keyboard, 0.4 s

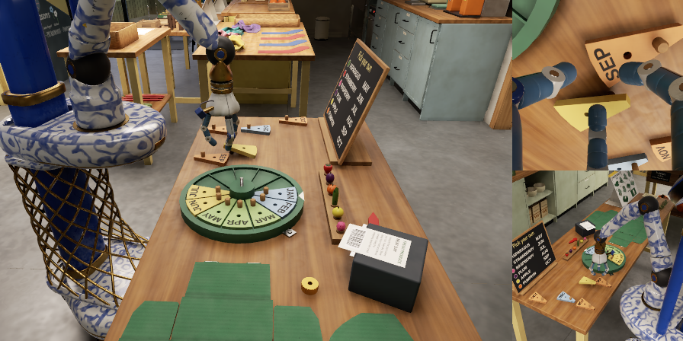R -93 458 964, -1 100 1, -43 -1 90, 42, tips 0 -29 147, 25 14 147, -25 14 147. Base. Camera 527, 0 50 87, 100 0 0

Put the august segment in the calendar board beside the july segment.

> a2 f5 w47 k1 q2 l1
